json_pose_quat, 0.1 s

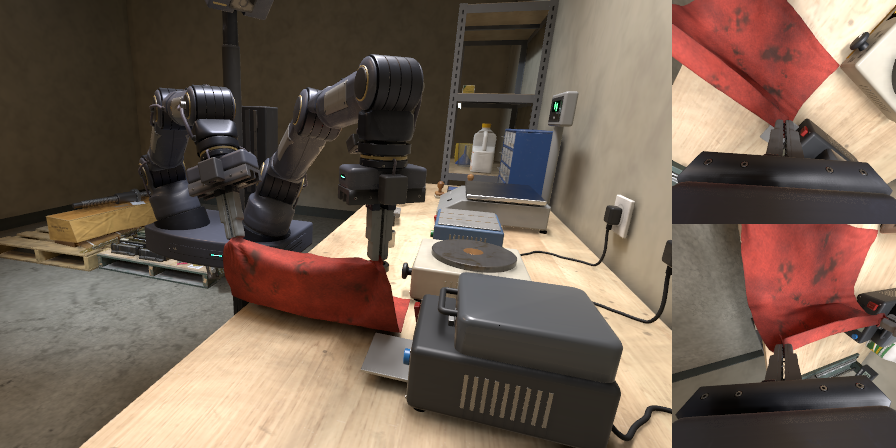R 521 343 139, 32 38 -86, -11 92 37, 2. L 525 579 141, 0 0 -100, -57 82 0, 3. Camera 1036 672 321, -92 -28 -27, -30 95 3
{"right": {"position": [0.521, 0.343, 0.139], "rotation": [0.173, -0.023, 0.965, 0.194], "gripper": 0.002}, "left": {"position": [0.525, 0.579, 0.141], "rotation": [0.001, 0.301, -0.954, -0.002], "gripper": 0.003}}

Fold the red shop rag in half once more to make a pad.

{"right": {"position": [0.509, 0.345, 0.133], "rotation": [0.155, -0.027, 0.971, 0.180], "gripper": 0.000}, "left": {"position": [0.512, 0.581, 0.135], "gripper": 0.005}}
